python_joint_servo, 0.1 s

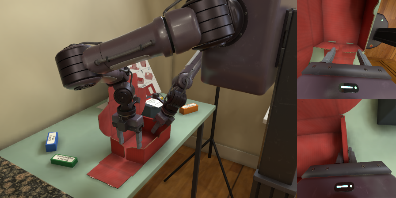R joints 64 39 -121 100 -18 -47 123, 436 -132 24, 49 5 -87, 10 -99 0, 13. L joints 66 34 -99 97 -67 -18 68, 391 100 86, -4 -8 -100, -99 -13 5, 70. Torso joints 848. Base. Camera -167 759 632, 54 -75 -39, -81 -59 1
right.servo_j([1.119, 0.674, -2.106, 1.747, -0.309, -0.822, 2.146])
right.gripper.move(0.013)
left.servo_j([1.160, 0.591, -1.726, 1.696, -1.172, -0.309, 1.183])
left.gripper.move(0.070)
torso.move(0.848)
base.move(0.000, 0.000, 0.000)

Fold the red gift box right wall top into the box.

right.servo_j([1.115, 0.659, -2.142, 1.732, -0.230, -0.843, 2.116])
right.gripper.move(0.008)
left.servo_j([1.170, 0.648, -1.699, 1.768, -1.215, -0.320, 1.291])
left.gripper.move(0.063)
